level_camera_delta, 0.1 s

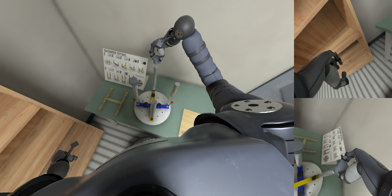R 54 390 461, 0 100 0, -65 0 76, 28, tips 13 25 123, 24 67 125, 6 69 125, -10 43 56, -22 42 51. L -456 687 -28, 0 100 0, 94 0 -34, 14, tips 17 -27 106, 17 -67 108, 6 -44 74, -10 -40 66, -21 -39 60. Base. Head -20 62. Camera 820, 0 88 47, 100 0 0

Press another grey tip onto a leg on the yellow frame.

R501522499500500501485t505540483i497478492m499479491r500500500l501499500 L500500500500500500499t499500500i500500500m500500499r500500499l500499500 B500500500 E501500
